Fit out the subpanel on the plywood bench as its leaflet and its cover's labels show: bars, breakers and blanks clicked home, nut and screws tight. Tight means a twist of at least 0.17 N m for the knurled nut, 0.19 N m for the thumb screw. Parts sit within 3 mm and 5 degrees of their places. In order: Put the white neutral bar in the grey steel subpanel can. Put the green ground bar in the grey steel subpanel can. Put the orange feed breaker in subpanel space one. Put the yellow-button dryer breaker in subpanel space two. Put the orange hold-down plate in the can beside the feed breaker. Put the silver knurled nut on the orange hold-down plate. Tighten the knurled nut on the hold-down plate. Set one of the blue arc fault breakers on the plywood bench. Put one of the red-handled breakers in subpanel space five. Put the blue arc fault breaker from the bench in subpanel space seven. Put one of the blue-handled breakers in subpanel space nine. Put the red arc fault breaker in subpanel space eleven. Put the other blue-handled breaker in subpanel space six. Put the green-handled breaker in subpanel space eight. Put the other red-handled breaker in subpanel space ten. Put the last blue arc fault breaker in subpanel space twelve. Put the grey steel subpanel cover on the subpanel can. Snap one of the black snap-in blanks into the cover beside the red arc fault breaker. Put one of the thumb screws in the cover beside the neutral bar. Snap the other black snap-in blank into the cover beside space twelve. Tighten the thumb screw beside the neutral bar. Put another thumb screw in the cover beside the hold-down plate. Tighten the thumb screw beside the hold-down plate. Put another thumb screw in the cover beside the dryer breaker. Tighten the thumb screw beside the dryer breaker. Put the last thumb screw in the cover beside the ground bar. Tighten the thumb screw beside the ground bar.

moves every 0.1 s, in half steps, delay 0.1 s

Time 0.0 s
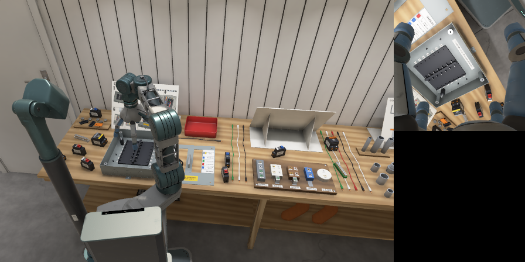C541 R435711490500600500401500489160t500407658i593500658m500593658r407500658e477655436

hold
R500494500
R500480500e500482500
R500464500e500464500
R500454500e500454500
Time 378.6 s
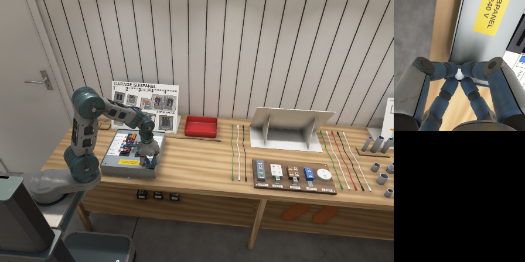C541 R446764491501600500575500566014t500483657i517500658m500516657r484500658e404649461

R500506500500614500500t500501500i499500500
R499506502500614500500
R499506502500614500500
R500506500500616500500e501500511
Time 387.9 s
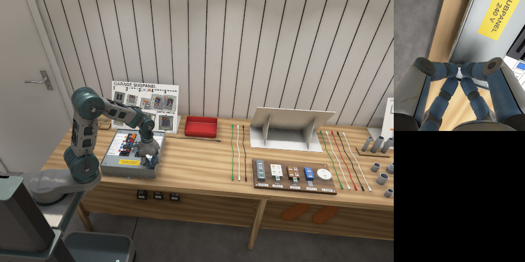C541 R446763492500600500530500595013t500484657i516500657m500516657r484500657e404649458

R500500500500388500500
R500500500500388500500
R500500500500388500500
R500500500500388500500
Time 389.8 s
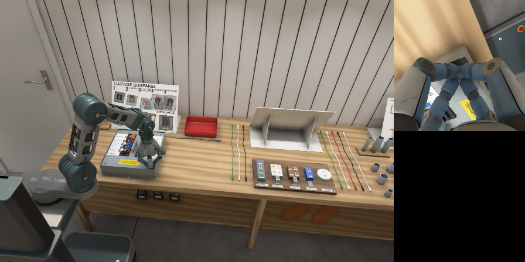C541 R446764491500600500402500480010t500486656i515500657m500515657r486500657e408651454

hold
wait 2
R500520500500508500500
R500520500500538500500
R502520501499570502500
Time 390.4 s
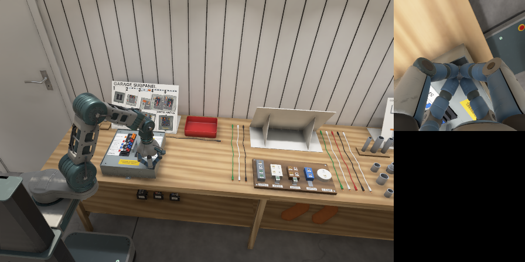C541 R446764491500600501400500491010t500485656i515500657m500515657r486500657e407651454

R502520501499588502500
R500520500500592500500
R500520500500592500500
R502520501499594502500
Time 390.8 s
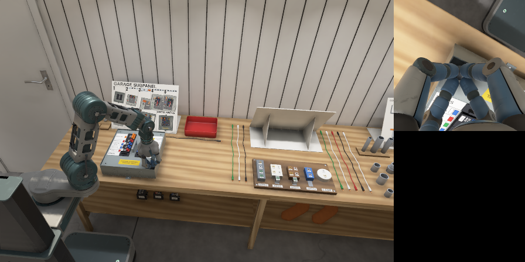C541 R446764491501600501415500553010t500485656i515500657m500514657r486500657e407650456

R502520501499594502500
R502520501499592502500
R500520500500592500500
R499520502500592500500
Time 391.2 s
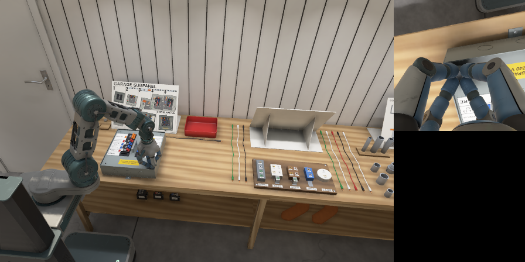C541 R446764491501600501466500594010t500485656i515500657m500514657r486500657e406650458

R502520501499592502500e506506512
R502520501499592502500e507506513
R502520501499592502500e506504515
R500520503499592502500
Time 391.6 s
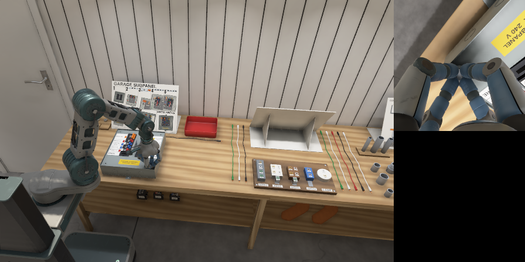C541 R446764491501600500532500595010t500485656i515500657m500514657r486500656e405650459

R500520500500592500500
R500520500500594500500
R500520503499594502500
R500520503499592502500
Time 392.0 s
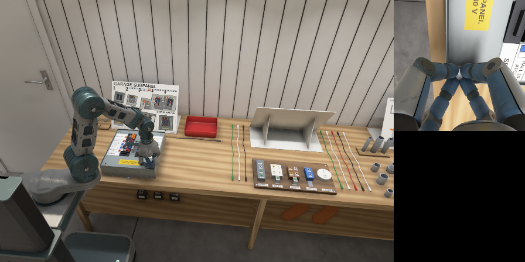C541 R446764491501600500584500554010t500485656i515500657m500514657r486500657e404649461

R502520501499592502500
R500520500500592500500
R500520500500592500500
R499518502500594500500
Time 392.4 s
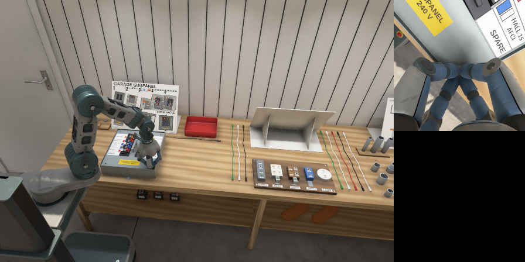C541 R446764491501600500600499492008t500486656i514500656m500513656r486500656e403649464

R499520502499594502500t500504499i494500497m500494497r507500497
R499522502499594502500t500504499i494500497m500494497r507500497e510504516
R499522502499592502500t500503499i494500497m500494497r507500497
R500522500500586500500t500503498i493500496m500493496r508500496
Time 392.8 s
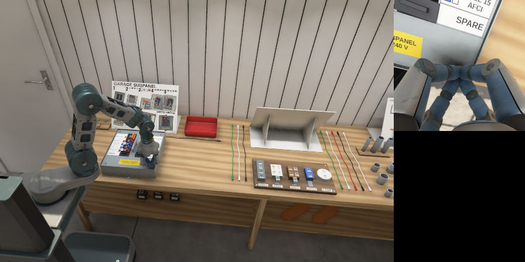C541 R446764491500600500573500432003t500488655i511500655m500511655r488500655e402648466

R500522503500556500500
R500522503500524500500t500505498i491500495m500491495r510500495
Rt500506498i490500495m500490495r511500495
Rt500507497i488500494m500489494r512500494
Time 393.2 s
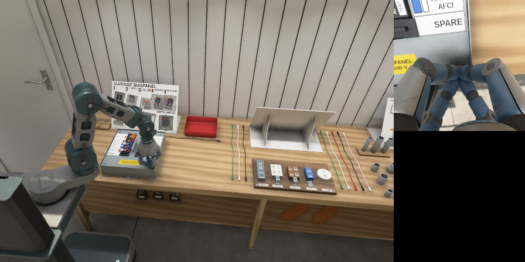C541 R446764491500600500555500416004t500488655i511500655m500511655r488500655e401648467

R500522503500506500500i487500493m500487493r513500493
R500522503500526500500t500508496i486500492m500486492r515500492
R500522503499542502500
R500522503499534502500t500510495i484500491m500484491r517500491
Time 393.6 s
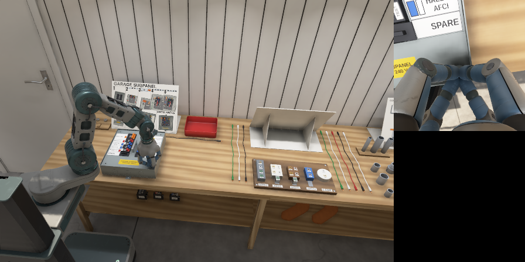C541 R446764491500600500542500409004t500488655i511500655m500511655r488500655e401648468

Ri483500490m500483490r518500490
Rt500511494i482500489m500482489r519500489
Rt500512494i481500488m500481488r520500488
R500520503
R500514503500498500500t500507496i487500492m500487492r513500492
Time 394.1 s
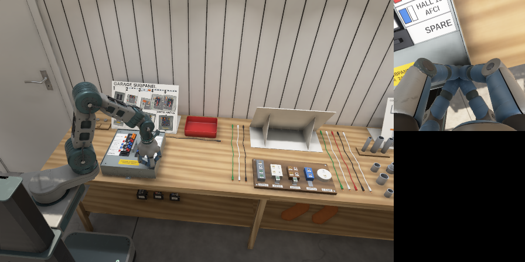C541 R446764491500600500538500407003t500488655i511500655m500511655r488500655e401649468

R500508503500494500500t500497500i501500499m500501499r500500499
R500504503500496500500t500488502i512500502m500512502r488500502
R500498503t500488503i513500503m500513503r488500503
R499484502t500487503i513500503m500513503r484500504
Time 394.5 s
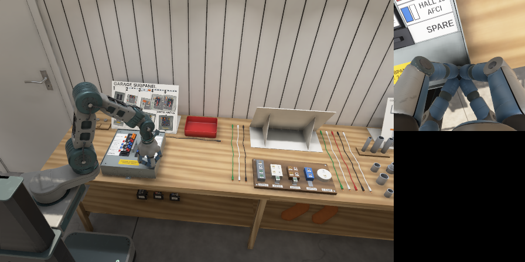C541 R446764492500600500541500409021t500479656i519500656m500519656r481500656e401648468

R498470499t500495501r491500502
R498478499r496500501
Ri501500500
R502500501r501500500
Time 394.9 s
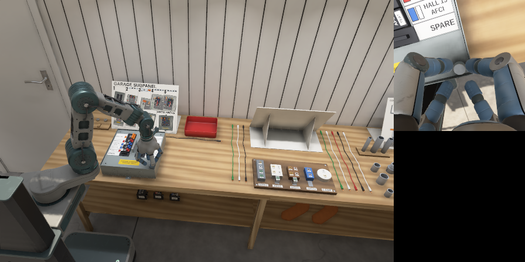C541 R446760491500600500541500409033t500474657i526500657m500526657r473500658e398647466

hold
R499494502500498500500
R490470510500492500500
R477446525500480500500
